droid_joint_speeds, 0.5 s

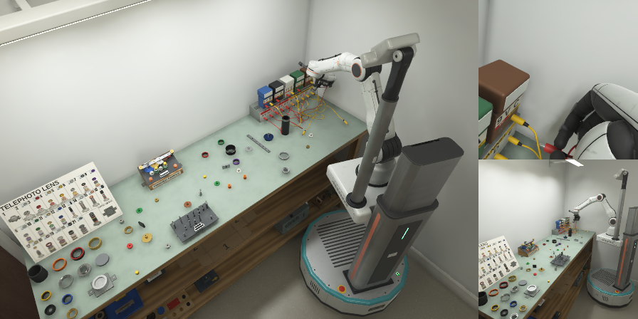R joints -9 31 92 -71 52 101, 779 -18 959, 26 2 -97, 43 -89 10, 0, tips 25 53 154, 27 79 156, 9 64 89, -15 61 79, -31 60 72. Torso joints 515. Base. Camera -786 791 2110, 69 -11 -72, -23 -97 -7

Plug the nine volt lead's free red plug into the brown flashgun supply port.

[-0.06, 0.20, -0.07, -0.37, 0.05, 0.45, 1.00, 0.002, -0.003, 0.002, -0.001, 0.006, 0.002, 0.000, 0.000, 0.000, 0.000, 0.000, 0.000, 0.000, 0.000, 0.000, 0.000, 0.000, 0.000, 0.000]
